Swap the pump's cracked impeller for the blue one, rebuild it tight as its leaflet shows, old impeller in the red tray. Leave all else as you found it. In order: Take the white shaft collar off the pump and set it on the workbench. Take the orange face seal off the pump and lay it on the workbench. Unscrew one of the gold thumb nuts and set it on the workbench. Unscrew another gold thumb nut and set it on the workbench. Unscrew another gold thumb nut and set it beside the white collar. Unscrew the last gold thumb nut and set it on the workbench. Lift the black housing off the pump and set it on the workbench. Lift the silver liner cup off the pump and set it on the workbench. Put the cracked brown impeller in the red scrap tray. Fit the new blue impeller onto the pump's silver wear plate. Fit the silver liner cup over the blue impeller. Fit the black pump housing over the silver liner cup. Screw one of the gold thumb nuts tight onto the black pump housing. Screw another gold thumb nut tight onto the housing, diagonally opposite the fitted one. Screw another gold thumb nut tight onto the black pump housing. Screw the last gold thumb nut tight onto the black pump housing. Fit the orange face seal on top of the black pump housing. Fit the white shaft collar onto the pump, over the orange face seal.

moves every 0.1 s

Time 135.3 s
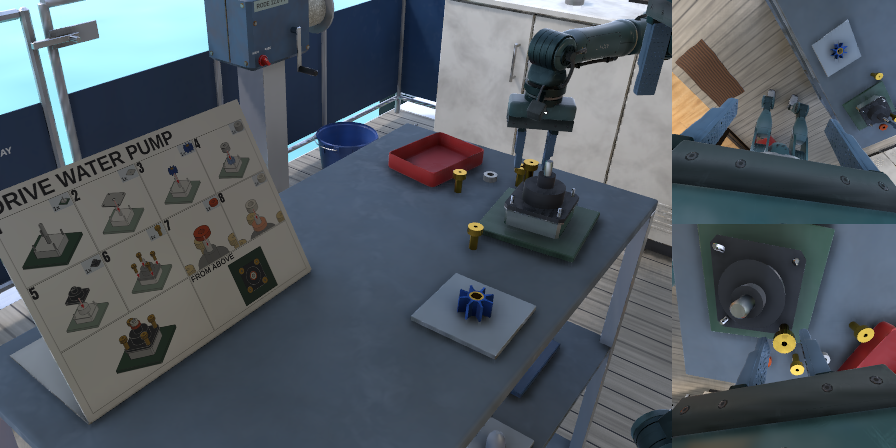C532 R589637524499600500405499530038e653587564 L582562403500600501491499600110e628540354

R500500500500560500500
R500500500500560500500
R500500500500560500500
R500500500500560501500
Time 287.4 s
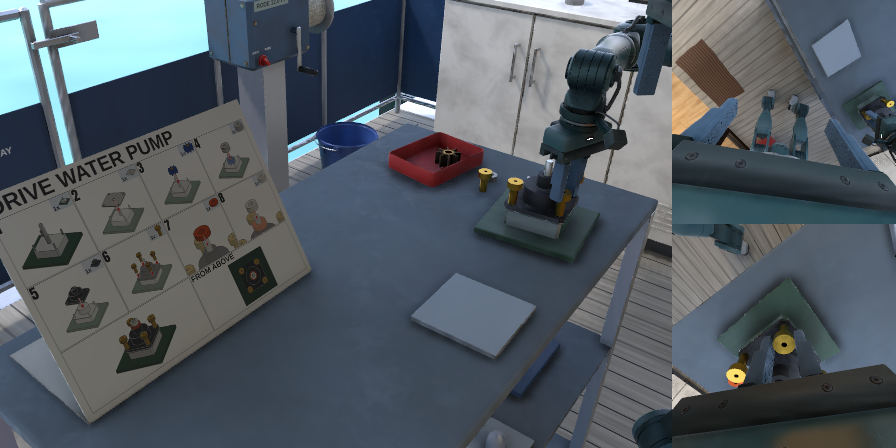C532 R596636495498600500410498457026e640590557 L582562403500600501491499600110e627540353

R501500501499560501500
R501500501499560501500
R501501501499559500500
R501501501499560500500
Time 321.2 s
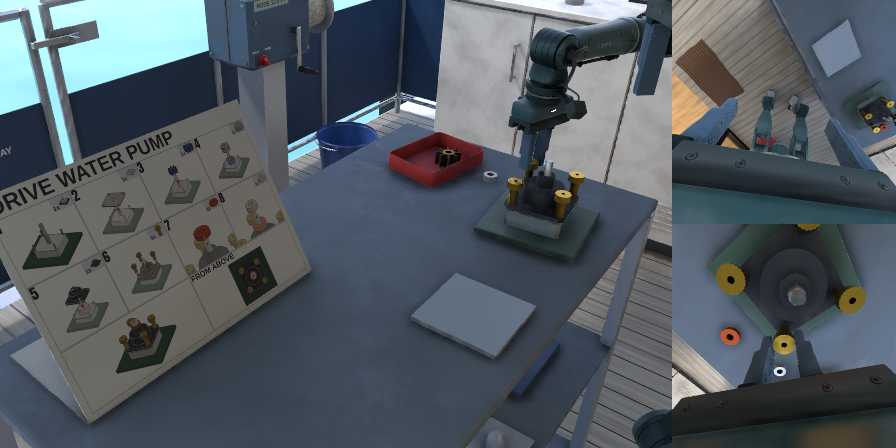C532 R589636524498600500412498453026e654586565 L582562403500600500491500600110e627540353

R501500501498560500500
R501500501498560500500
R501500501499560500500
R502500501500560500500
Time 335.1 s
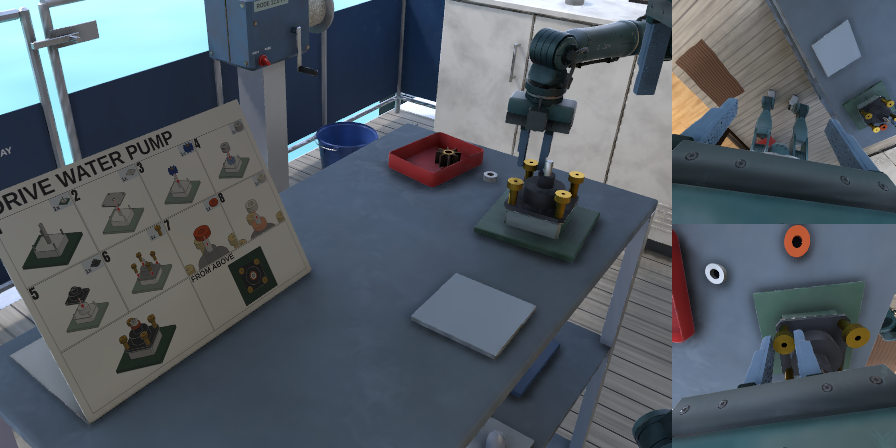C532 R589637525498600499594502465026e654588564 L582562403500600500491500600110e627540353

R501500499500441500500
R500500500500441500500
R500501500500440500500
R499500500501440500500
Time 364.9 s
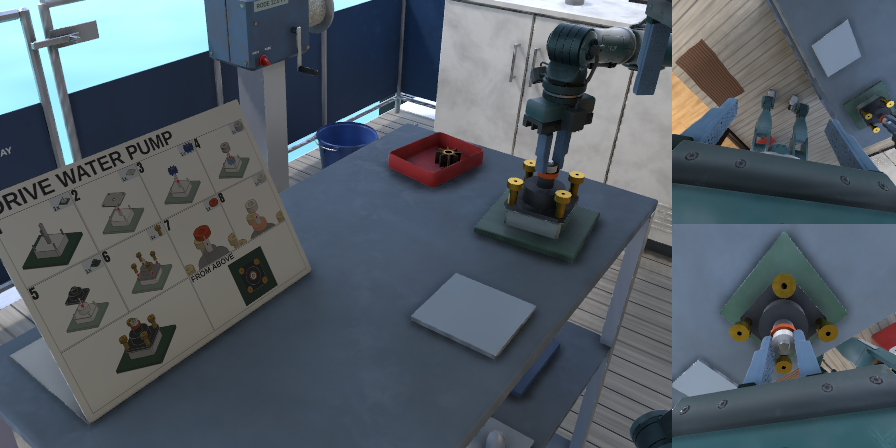C532 R593631510500600498590501543026e647592561 L582562403500600500491500600110e628541354

hold
hold
R501499500
hold
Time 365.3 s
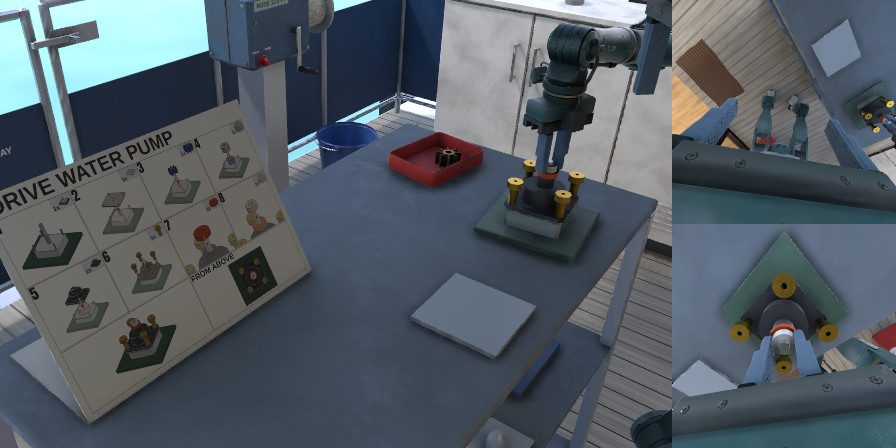C532 R593631510499600498590502543026e647592561 L582561403500600500491500600110e628541354

hold
hold
R500500500
hold
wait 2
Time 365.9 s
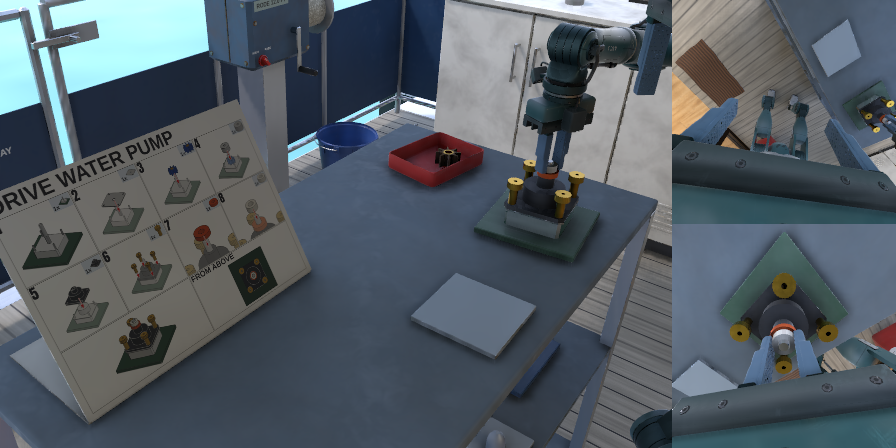C532 R593631510499600498590501543026e647592561 L582562403500600500491500600110e628541354

R500500500500500500517
hold
hold
hold
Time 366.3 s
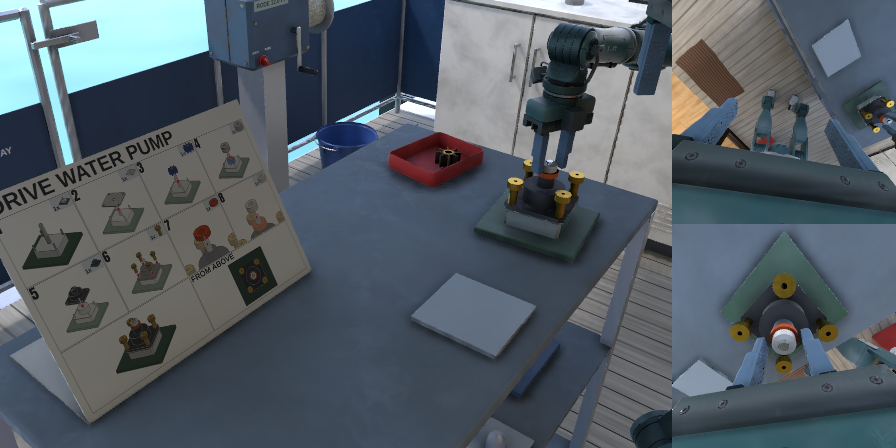C532 R593631510499600498590501543043e647592561 L582562403500600500491499600110e628541354

R500497500
R500484500
R501472500
R503467499
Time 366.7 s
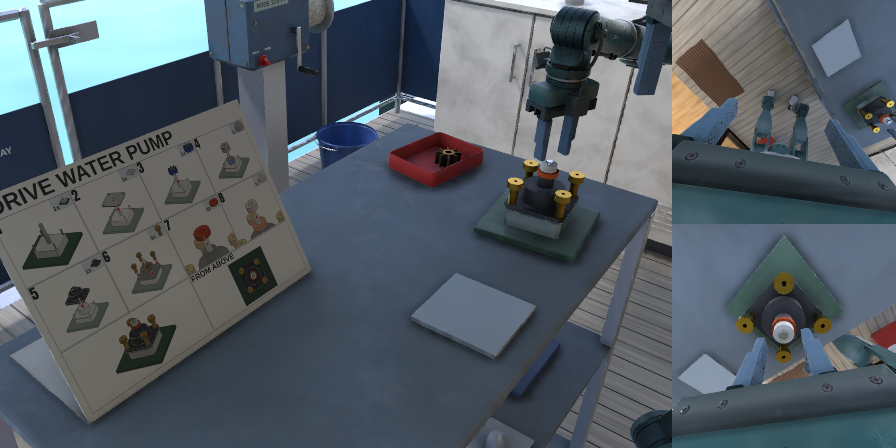C532 R593622510499600499590502543043e646591560 L582562403500600500491500600110e628541354

R508468498e498486501
R520473496e503484503
R531479494500500499500e511487507
R537487493e515492508
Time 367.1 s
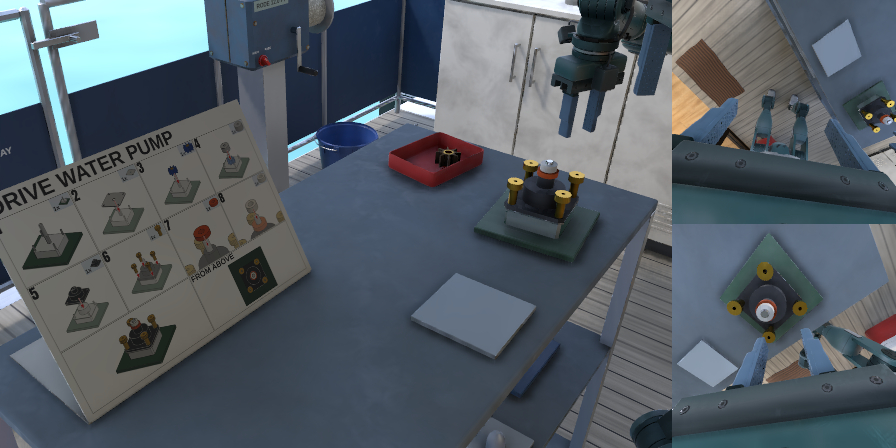C532 R603612508499600499590501543043e647585562 L582561403500600500491500600110e628541354

R537492492
R530497493
R520499495
R510501498
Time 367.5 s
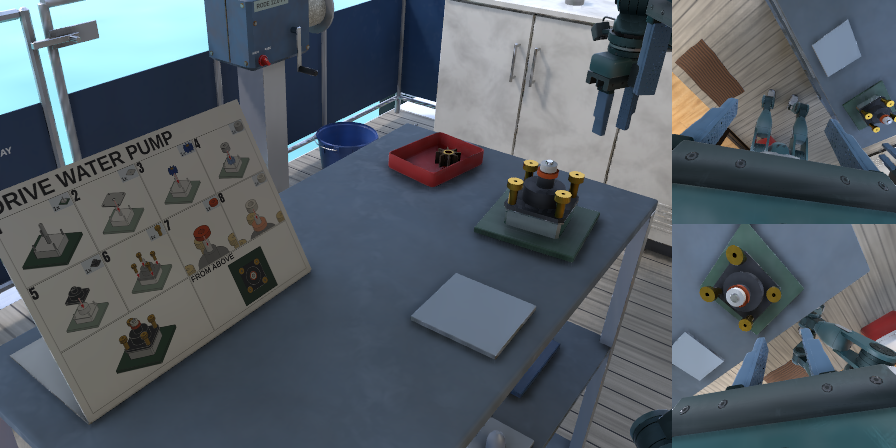C532 R614610505499600499590501543043e653583564 L582562403500600501491499600110e628541354

hold
R501500500
hold
hold
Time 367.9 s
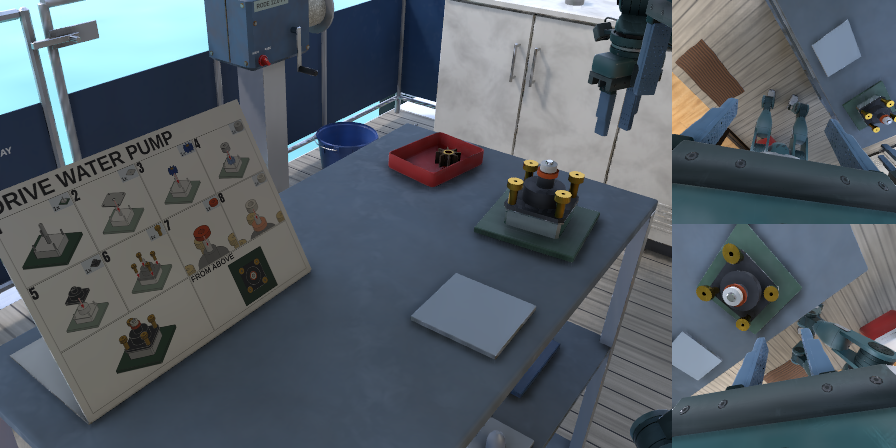C532 R615611505500600499590501543043e653583565 L582562403500600501491499600110e628541354

hold
hold
hold
hold
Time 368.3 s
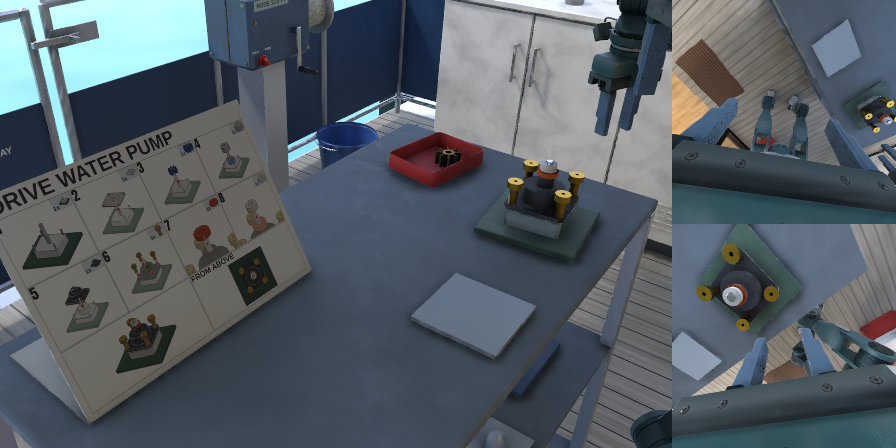C532 R615611505500600499590501543043e653583565 L582562403500600500491500600110e628541354

done
